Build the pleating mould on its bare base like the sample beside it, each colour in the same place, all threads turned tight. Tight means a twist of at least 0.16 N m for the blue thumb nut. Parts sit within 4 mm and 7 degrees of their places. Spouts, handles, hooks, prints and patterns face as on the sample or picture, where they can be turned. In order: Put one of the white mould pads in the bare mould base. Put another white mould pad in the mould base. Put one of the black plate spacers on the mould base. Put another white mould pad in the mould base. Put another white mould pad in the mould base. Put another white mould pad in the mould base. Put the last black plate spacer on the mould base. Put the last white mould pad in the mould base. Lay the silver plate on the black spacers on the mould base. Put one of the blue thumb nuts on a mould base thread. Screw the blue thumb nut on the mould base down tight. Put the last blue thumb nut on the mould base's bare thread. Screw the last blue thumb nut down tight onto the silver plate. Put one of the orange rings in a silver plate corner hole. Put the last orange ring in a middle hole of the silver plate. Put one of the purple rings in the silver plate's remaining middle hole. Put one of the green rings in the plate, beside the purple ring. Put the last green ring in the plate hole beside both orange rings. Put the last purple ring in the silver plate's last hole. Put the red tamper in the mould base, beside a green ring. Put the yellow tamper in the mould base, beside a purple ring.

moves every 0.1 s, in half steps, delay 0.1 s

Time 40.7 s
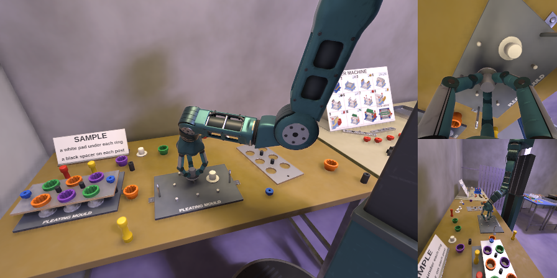C530 R481614391500600500528500404021t500482652i516509652m483510652e548552352

R501506496
hold
R500502500
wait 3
R500504500
R500506500
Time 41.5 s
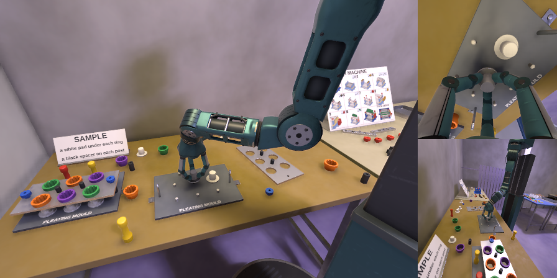C530 R482615390500600500528500404021t500482652i516509652m483510652e549552351

R500508500
R500512500
R500514500
R500514500
R500514500
